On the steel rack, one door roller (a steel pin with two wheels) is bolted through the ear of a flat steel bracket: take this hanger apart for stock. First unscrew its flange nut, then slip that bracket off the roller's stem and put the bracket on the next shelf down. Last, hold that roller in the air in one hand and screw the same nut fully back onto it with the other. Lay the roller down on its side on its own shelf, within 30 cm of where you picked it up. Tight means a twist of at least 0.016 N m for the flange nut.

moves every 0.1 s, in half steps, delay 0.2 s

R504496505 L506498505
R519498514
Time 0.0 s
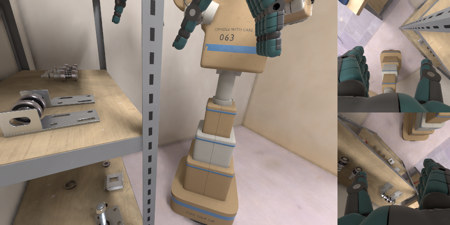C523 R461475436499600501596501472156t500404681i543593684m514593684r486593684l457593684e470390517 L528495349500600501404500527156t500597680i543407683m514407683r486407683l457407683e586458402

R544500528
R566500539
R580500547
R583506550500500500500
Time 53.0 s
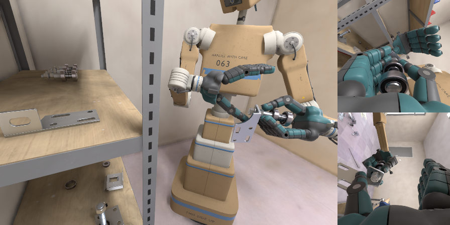C523 R572535388597509479508400498156t500403680i543593683m514593683r486593683l457593683e521569472 L589549381402491520516410539018t500526677i543482683m514482683r486482683l457482683e680564445

R506410505
R497428460
R488460433
R487496450
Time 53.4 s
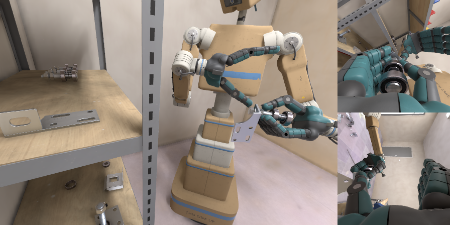C523 R574519393597509478509400498156t500403680i543593683m514593683r486593683l457593683e520567469 L589549381402491520516410540018t500526677i543482683m514482683r486482683l457482683e680564445

R492518487
R500520520
R504516535
R502520531
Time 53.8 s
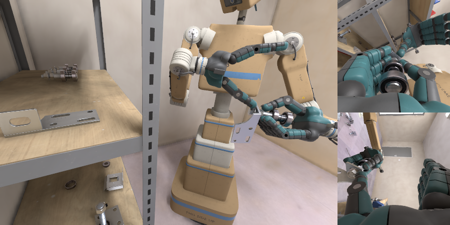C523 R572519384597509479508400498156t500404681i543593683m514593683r486593683l457593683e516563462 L589549380402492520516410539018t500526677i543482683m514482683r486482683l457482683e680564445

R499530524
R496538512t500495497
R493538500t500494497
R491532486t500495497
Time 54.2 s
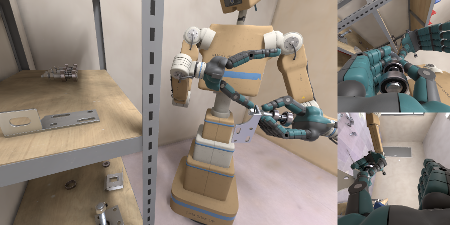C523 R573524390597509478508400498156t500407682i543593683m514593683r486593683l457593683e519567468 L589549380402492520516410540018t500526677i543482683m514482683r486482683l457482683e680564445

R491526478t500495498
R494526488
R498526509
R505498536t500502501
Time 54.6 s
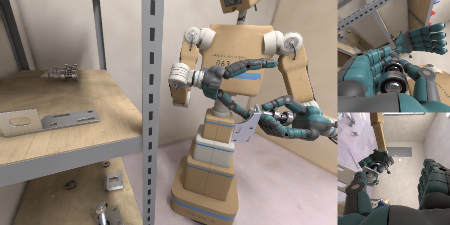C523 R572532387597508479508400497156t500401679i543593683m514593683r486593683l457593683e519568470 L589549380402491520516410540017t500526677i543482683m514482683r486482683l457482683e680564445

R510460553t500503501
R511426536
R506410505t500502501
R496428462
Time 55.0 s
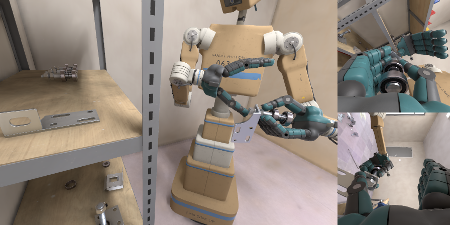C523 R574529394597509478508400498156t500402680i543593683m514593683r486593683l457593683e522569474 L589549381402491520516410540017t500526677i543482683m514482683r486482683l457482683e680564445

R488460436
R489496452
R494518485
R500522517
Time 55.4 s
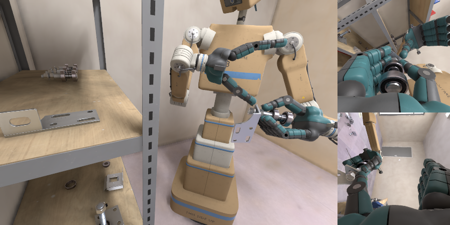C523 R573517384597509479509400497156t500403680i543593683m514593683r486593683l457593683e516563462 L589549380402491520516410539017t500526677i543482683m514482683r486482683l457482683e679564445

R502514534
R502520534
R499530524
R496538512t500495497
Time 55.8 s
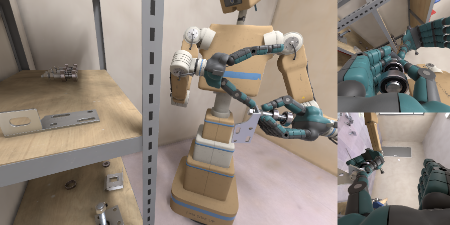C523 R573521388597508478508400498156t500406682i543593683m514593683r486593683l457593683e517565465 L589549381402492520516410540018t500526677i543482683m514482683r486482683l457482683e680564445

R493536500
R491532486t500495497
R491526478t500496498
R493528490t500497499
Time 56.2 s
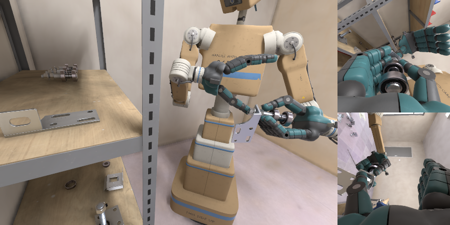C523 R572528390597508479508400497156t500404680i543593683m514593683r486593683l457593683e519568471 L589549380402492520516410540017t500525677i543482683m514482683r486482683l457482683e680564445

R496530505
R497520510t500501501
Rt500503501
hold
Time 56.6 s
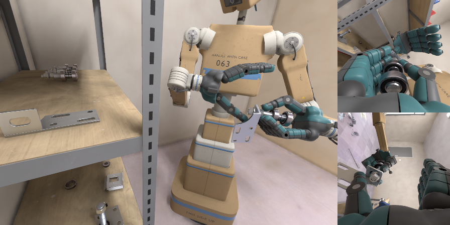C523 R571535388597508479508400498156t500400679i543593683m514593683r486593683l457593683e520568472 L589549381402491520516410540017t500525677i543482683m514482683r486482683l457482683e680564445

hold
R506476529
R513450552
R514424538
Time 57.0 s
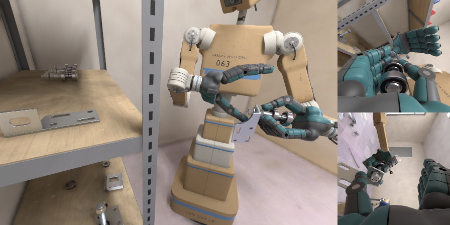C523 R571535388597509479508400498156t500403680i543593683m514593683r486593683l457593683e520569473 L589549380402491520516410539017t500525677i543482683m514482683r486482683l457482683e680564445

R508412503
R496426462
R486460435
R487496450
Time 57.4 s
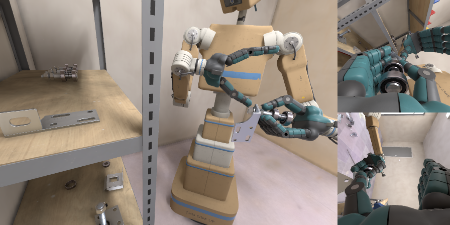C523 R574519393597509478509400498156t500404680i543593683m514593683r486593683l457593683e519567469 L589549381402491520516410540017t500525677i543482683m514482683r486482683l457482683e680564445

R492518487
R500520520
R504514535
R503520532t500499500
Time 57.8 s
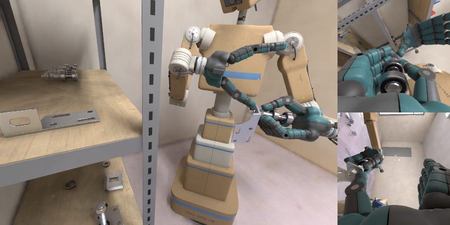C523 R572520384597509479508400498156t500404680i543593683m514593683r486593683l457593683e515563462 L589549380402492520516410539017t500525677i543482683m514482683r486482683l457482683e680564445

R499530524
R496536509
R494538498t500495498
R492532487t500496498
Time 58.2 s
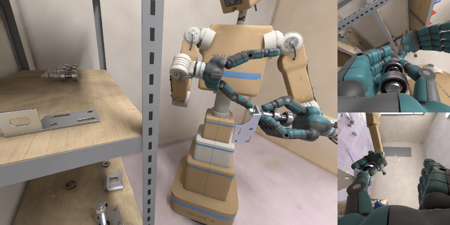C523 R573524390597508478508400498156t500407682i543593683m514593683r486593683l457593683e518567468 L589549380402492520516410540017t500525677i543482683m514482683r486482683l457482683e680564445

R490526480
R493526490t500498499
R497526508
R505498536t500501500
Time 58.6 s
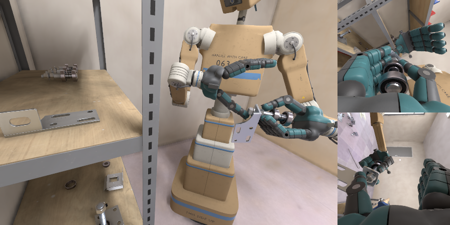C523 R571532387597508479508400497156t500402679i543593683m514593683r486593683l457593683e519567470 L589549380402491520516410540017t500525677i543482683m514482683r486482683l457482683e680564445

R512460554t500502501
R512426537
R506412502
R496428459
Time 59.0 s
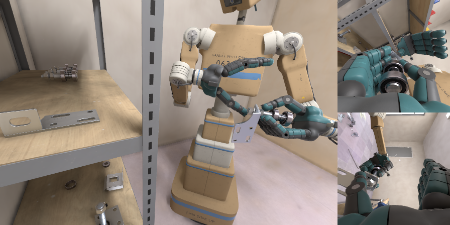C523 R573529394597509478508400498156t500402680i543593683m514593683r486593683l457593683e521569475 L589549381402491520516410540017t500525677i543482683m514482683r486482683l457482683e680564445

R488458436
R488496453
R492518487
R498522519
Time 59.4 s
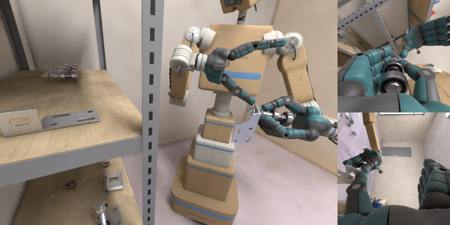C523 R572517385597509479509400498156t500403680i543593683m514593683r486593683l457593683e515563462 L589549380402491520516410539017t500525677i543482683m514482683r486482683l457482683e679564445

R504514535
R503520532
R499530524
R494536511t500496498
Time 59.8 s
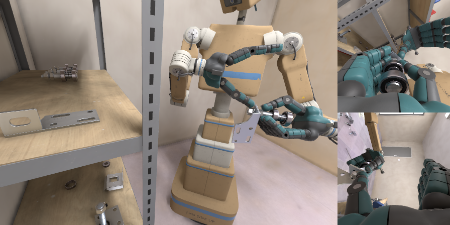C523 R572521388597508478508400498156t500406682i543593683m514593683r486593683l457593683e516565465 L589549381402492520516410540017t500525677i543482683m514482683r486482683l457482683e680564445

R494536498t500495498
R492530487t500495498
R491526478t500496498
R493528490
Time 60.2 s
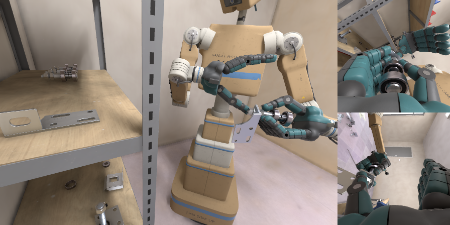C523 R572528390597508479508400497156t500404681i543593683m514593683r486593683l457593683e519568471 L588549380402492520516410540017t500525677i543482683m514482683r486482683l457482683e680564445

R496530505
R497520510t500502500
Rt500502501
hold
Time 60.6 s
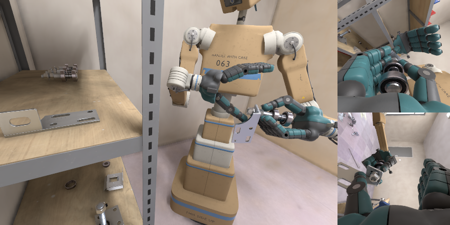C523 R571535388597508479508400498156t500401679i543593683m514593683r486593683l457593683e519568472 L589549381402491520516410540017t500525677i543482683m514482683r486482683l457482683e680564445

hold
R506478529499498502500
R514454551
R514426538
R508412506500498500500
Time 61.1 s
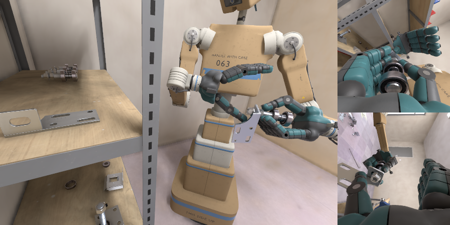C523 R571534390597509479509400498156t500403680i543593683m514593683r486593683l457593683e519569473 L589549380402491520516410539017t500525677i543482683m514482683r486482683l457482683e680564445

R497428460
R489458434
R489496452
R492520487
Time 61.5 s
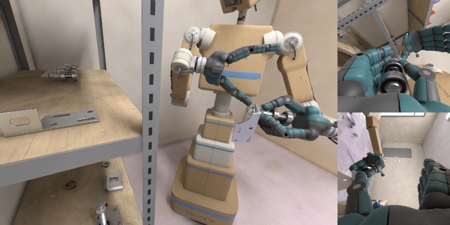C523 R573519391597510480510400498156t500403680i543593683m514593683r486593683l457593683e516565465 L589549381402491520516410540017t500525677i543482683m514482683r486482683l457482683e680564445

R498522519
R502516534
R503520532
R499532524t500496498
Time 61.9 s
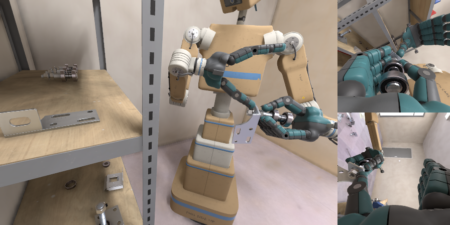C523 R572520385598509480509400498156t500405681i543593683m514593683r486593683l457593683e515563463 L589549380402492520516409540017t500525677i543482683m514482683r486482683l457482683e680564445

R496540512t500494497
R493538500t500493496
R490530487t500494497
R490526480
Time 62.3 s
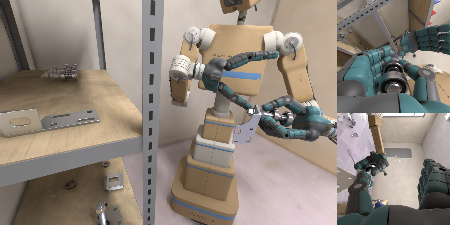C523 R572526390598509480509400498156t500406682i543593683m514593683r486593683l457593683e518567469 L589549380402492520516410540017t500525677i543482683m514482683r486482683l457482683e680564445

R493528490
R498528509
R505500536t500502501
R512460554t500503501
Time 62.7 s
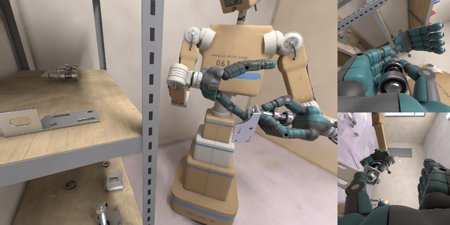C523 R571533387598509480509400498156t500401679i543593683m514593683r486593683l457593683e518567470 L589549380402491520516410540017t500525677i543482683m514482683r486482683l457482683e680564445

R512426537
R508410503t500502501
R496428459
R488458436
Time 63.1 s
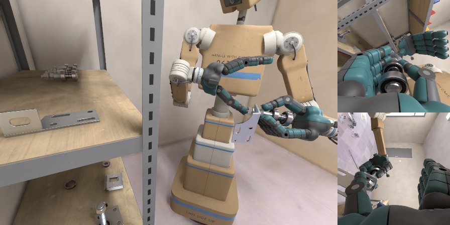C523 R573527395597509479509400498156t500403680i543593683m514593683r486593683l457593683e520569473 L589549381402491520516410540017t500525677i543482683m514482683r486482683l457482683e680564445

R488496453
R492520487
R498522519
R502516534
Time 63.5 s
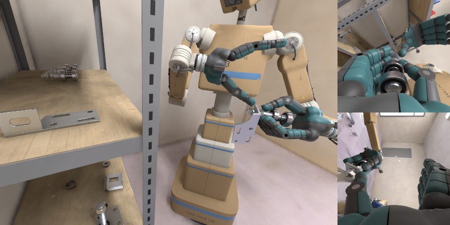C523 R571518384598510480510400498156t500403680i543593683m514593683r486593683l457593683e514562461 L588549380402491520516410539017t500525677i543482683m514482683r486482683l457482683e679564445

R503520532
R499530524
R496538512t500494497
R493540500t500493497
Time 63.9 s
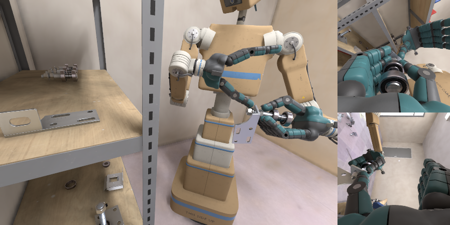C523 R572522389598509480509400499156t500408682i543593683m514593683r486593683l457593683e516565466 L589550381402492520515410540017t500525677i543482683m514482683r486482683l457482683e680564445

R491532486t500494497
R491526478t500495498
R493528490
R497528510
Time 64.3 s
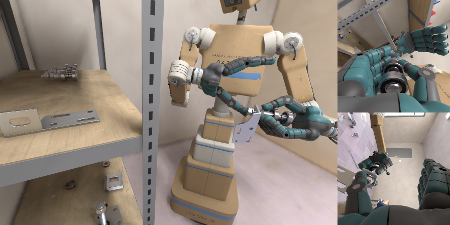C523 R571530389598509480509400498156t500402680i543593683m514593683r486593683l457593683e518567470 L589549380402492520516410540017t500525677i543482683m514482683r486482683l457482683e680564445

R504498538t500503501
R512460554
R512426537
R508410503t500502501
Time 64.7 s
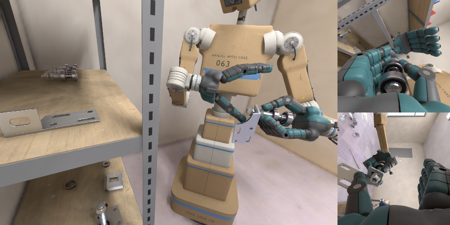C523 R571534390598509480509400498156t500400679i543593683m514593683r486593683l457593683e519569473 L589549380402491520516410539017t500525677i543482683m514482683r486482683l457482683e680564445

R497428460
R489458434
R489496452
R492518484
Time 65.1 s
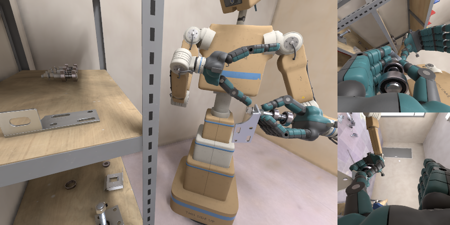C523 R573518391597510480510400498156t500403680i543593683m514593683r486593683l457593683e516565465 L589549381402491520516410540017t500525677i543482683m514482683r486482683l457482683e679564445

R496516505
R498504506
Rt500498499
hold
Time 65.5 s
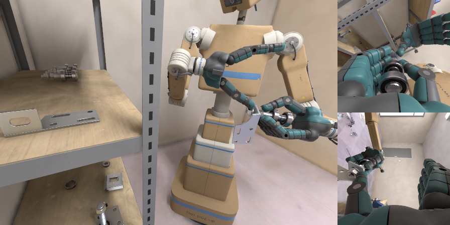C523 R571520384598509480509400498156t500405681i543593683m514593683r486593683l457593683e514563462 L589549381402492520516410540017t500525677i543482683m514482683r486482683l457482683e680564445

Rt500496498
hold
R498500506
R501506518t500495497
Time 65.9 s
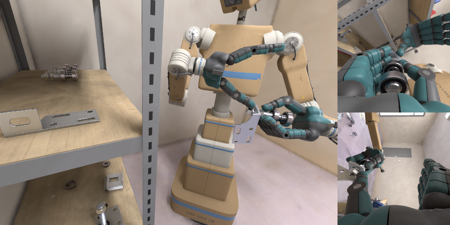C523 R571520384598509480509400498156t500406682i543593683m514593683r486593683l457593683e514563462 L589549380402492520516410540017t500525677i543482683m514482683r486482683l457482683e680564445

R502512531
R503520532t500494497
R500530527t500493497
R496538512t500491496
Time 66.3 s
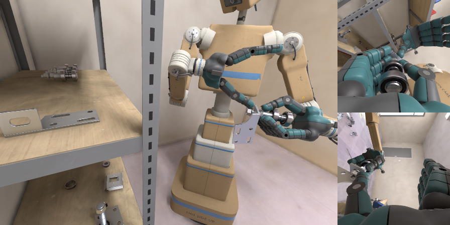C523 R571521387597509480509400499156t500407682i543593683m514593683r486593683l457593683e515564465 L589549381402492520516410540017t500525677i543482683m514482683r486482683l457482683e680564445

R493538500t500492496
R491532486t500494497
R491526478t500497498
R493528490
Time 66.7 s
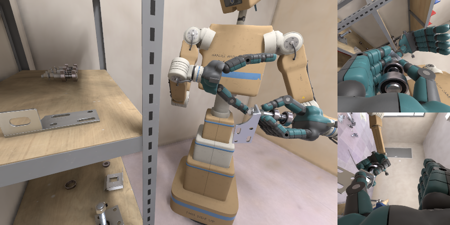C523 R571528390598509480509400498156t500401679i543593683m514593683r486593683l457593683e518567470 L588549380402492520516410540017t500525677i543482683m514482683r486482683l457482683e680564445

R497528510t500502501
R504498538t500504502
R512460554
R512426537t500504502
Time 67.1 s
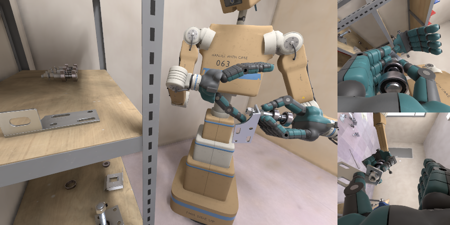C523 R570535388598509480509400498156t500399678i543593683m514593683r486593683l457593683e518568472 L589549380402491520516410539017t500525677i543482683m514482683r486482683l457482683e680564445

R508410503
R497426460
R488458436
R488496453
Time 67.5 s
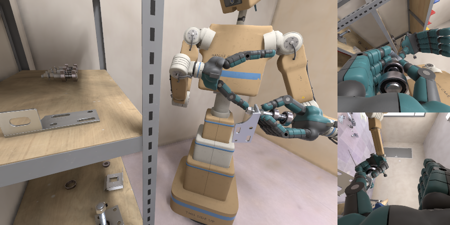C523 R573522394597510479509400498156t500402679i543593683m514593683r486593683l457593683e517567469 L589549381402491520516410540017t500525677i543482683m514482683r486482683l457482683e680564445

R492520487
R498522519
R502516534
R503520532
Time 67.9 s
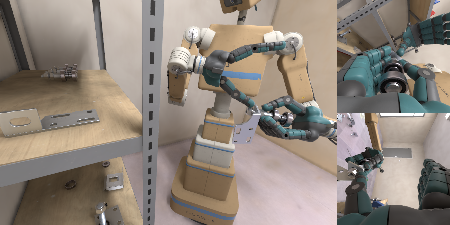C523 R571519384598509480509400498156t500404680i543593683m514593683r486593683l457593683e513562462 L588549380402492520516409539017t500525677i543482683m514482683r486482683l457482683e680564445

R499530524t500496498
R496538512t500494497
R493538500t500493497
R491532486t500494497
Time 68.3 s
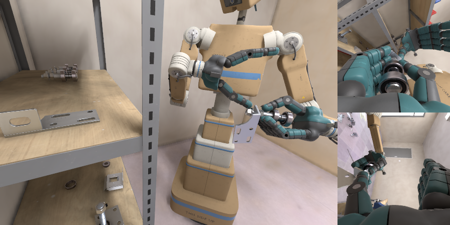C523 R572524390598509480509400498156t500408682i543593683m514593683r486593683l457593683e516566468 L589549380402492520515410540017t500525677i543482683m514482683r486482683l457482683e680564445

R491526478t500495498
R493528490
R497526510t500499500
R504498538t500502501
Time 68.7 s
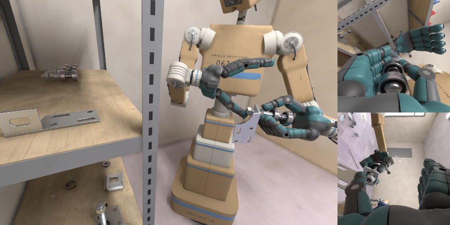C523 R570531388598509480509400498156t500401679i543593683m514593683r486593683l457593683e517567470 L589549380402491520516410540017t500525677i543482683m514482683r486482683l457482683e680564445

R512460554t500504502
R512426537
R508412503
R497428460
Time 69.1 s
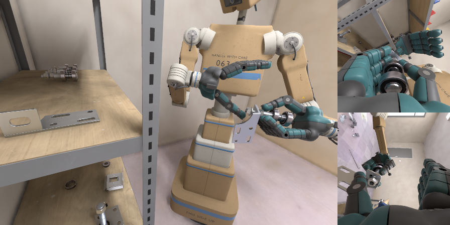C523 R571531393597509480509400498156t500401679i543593683m514593683r486593683l457593683e519569474 L589549381402491520516410540017t500525677i543482683m514482683r486482683l457482683e680564445

R489458434
R487496450
R492520487
R498520519
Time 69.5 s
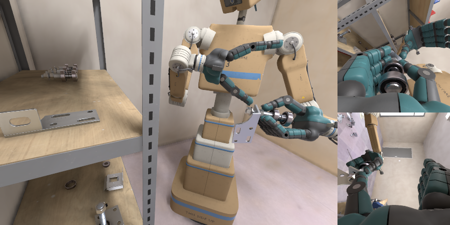C523 R571517386597510480510400498156t500403680i543593683m514593683r486593683l457593683e513562462 L589549380402491520516410539017t500525677i543482683m514482683r486482683l457482683e679564445

R504514535
R502520534
R499532524t500496498
R494538511t500494497
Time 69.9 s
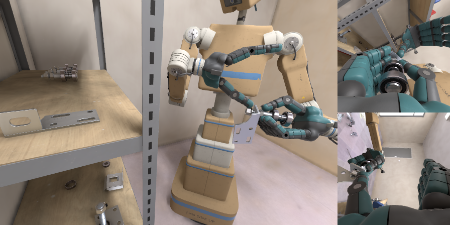C523 R571521387598509480509400499156t500406682i543593683m514593683r486593683l457593683e514564465 L589549381402492520516410540017t500525677i543482683m514482683r486482683l457482683e680564445

R493538500t500493497
R492532487t500494497
R491526478
R493528490
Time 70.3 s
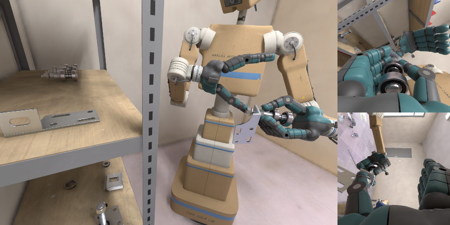C523 R571528390598509480509400498156t500405681i543593683m514593683r486593683l457593683e517567470 L589549380402492520516410540017t500525677i543482683m514482683r486482683l457482683e680564445

R495530506
R499520512t500502501
Rt500503501
hold
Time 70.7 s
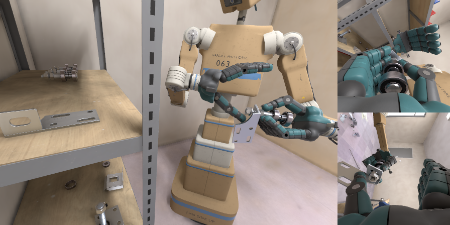C523 R569535388598509480509400498156t500401679i543593683m514593683r486593683l457593683e517568472 L589549380402491520516410539017t500525677i543482683m514482683r486482683l457482683e680564445

Rt500502501
hold
hold
R506474529
R511446548
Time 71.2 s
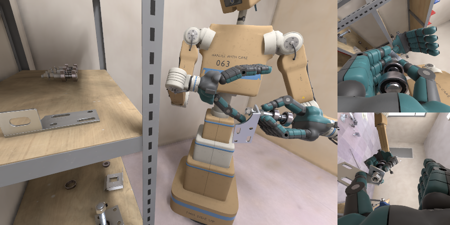C523 R570536388598509480509400498156t500403680i543593683m514593683r486593683l457593683e517568472 L589549380402491520516410539017t500525677i543482683m514482683r486482683l457482683e680564445

R514418535
R508408503500498500500
R497428460
R489460434
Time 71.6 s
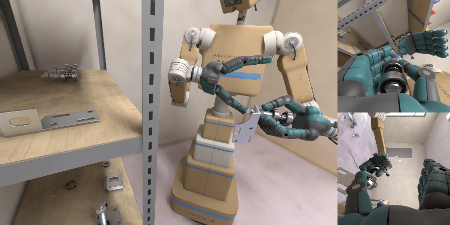C523 R572526394597510479509400498156t500403680i543593683m514593683r486593683l457593683e518568472 L589549381402491520516410540017t500525677i543482683m514482683r486482683l457482683e680564445

R489494452
R494518488
R498522519
R503514532
